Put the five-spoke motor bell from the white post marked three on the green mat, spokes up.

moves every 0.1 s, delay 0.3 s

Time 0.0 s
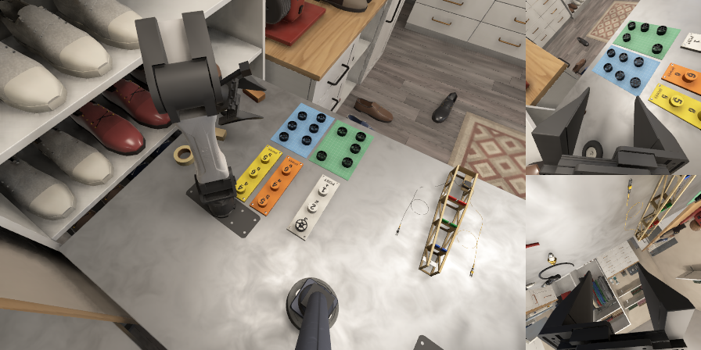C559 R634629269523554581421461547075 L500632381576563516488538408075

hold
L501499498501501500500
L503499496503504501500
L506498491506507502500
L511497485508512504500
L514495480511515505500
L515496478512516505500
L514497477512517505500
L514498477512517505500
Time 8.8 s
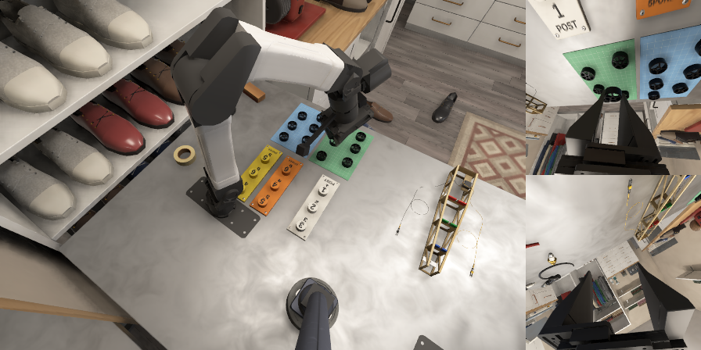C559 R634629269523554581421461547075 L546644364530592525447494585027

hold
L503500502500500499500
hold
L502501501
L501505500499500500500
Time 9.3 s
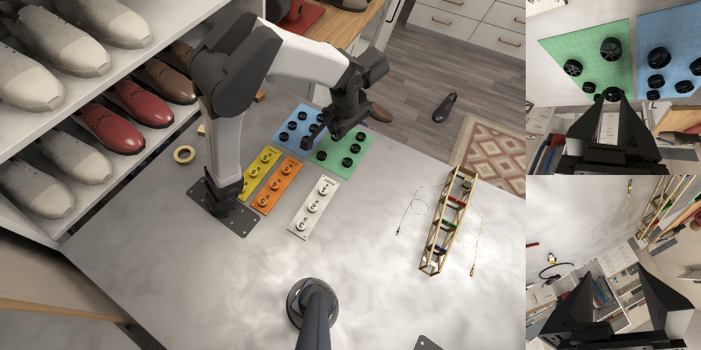C559 R634629269523554581421461548075 L548647367530592525447494584027

L499512499
L498520498498500501500
L497524499
L498521499
L499515499
L499509499
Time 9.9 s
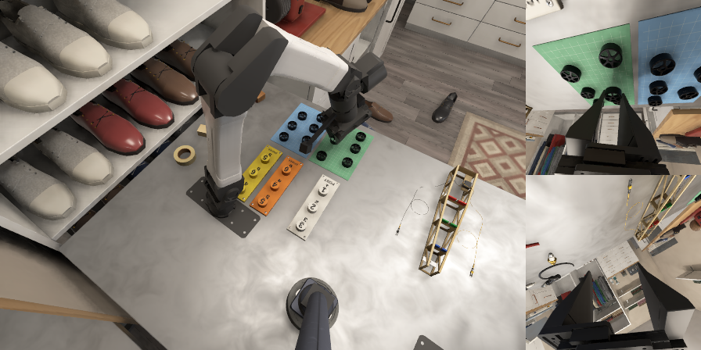C559 R634629269523554581421461547075 L548653367530593524447495584027

hold
L499506499
hold
L499506500499500500510
L499503499499500500504
L498501499499500501503
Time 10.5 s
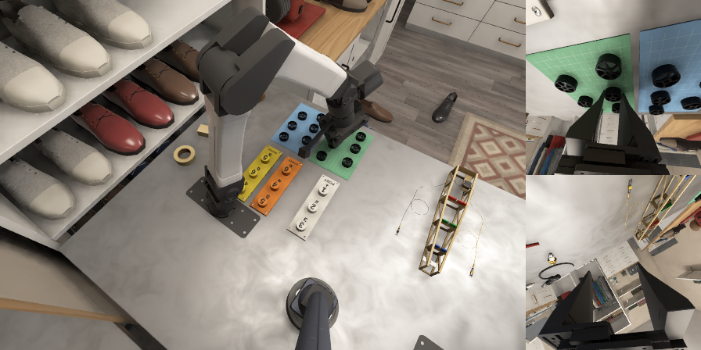C559 R634629269523554581421461548075 L547655367530592524447495584027

L498501499
hold
hold
L501498501
L501491500
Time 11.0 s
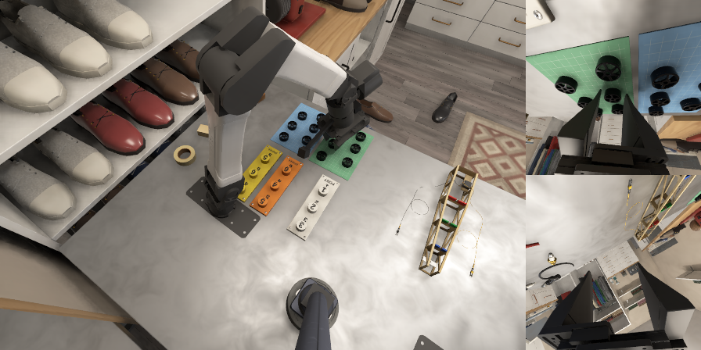C559 R634629269523554581421461547075 L547655367529593523447496585039

L500482500500500500518
L499467500
L500454499500500499530
L496445497
L491444492
L488454491
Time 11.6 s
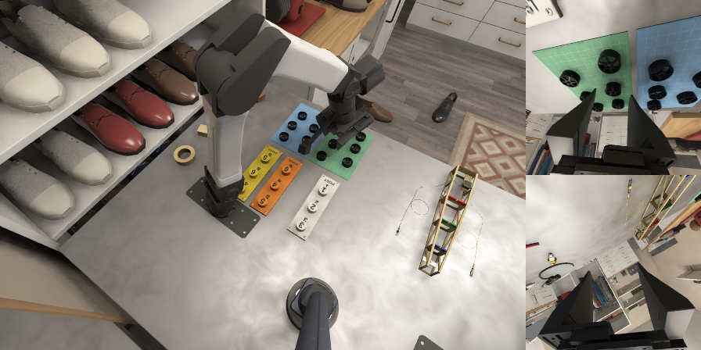C559 R634629269523554581421461548075 L547648367528593523447496585067

L491468492
L495482495
hold
hold
hold
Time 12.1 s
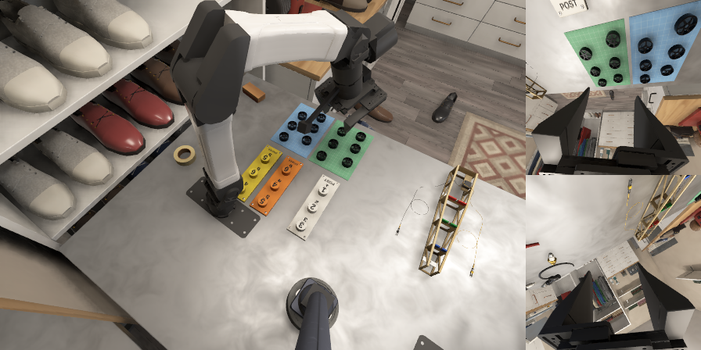C559 R634629269523554581421461547075 L543628364529593523447496584075

L501497499
hold
hold
hold
hold
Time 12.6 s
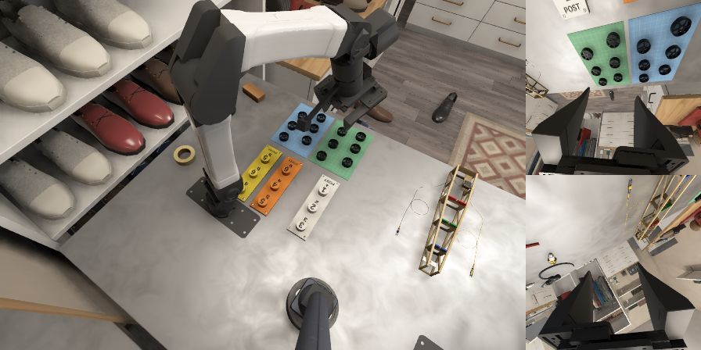C559 R634629269523554581421461548075 L543627364529593523447496585075

hold
hold
hold
hold
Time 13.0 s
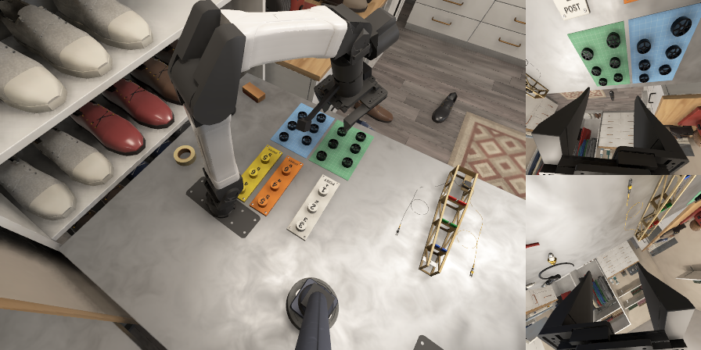C559 R634629269523554581421461547075 L543627364529593523447496585075

hold
hold
hold
hold
hold
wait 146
done
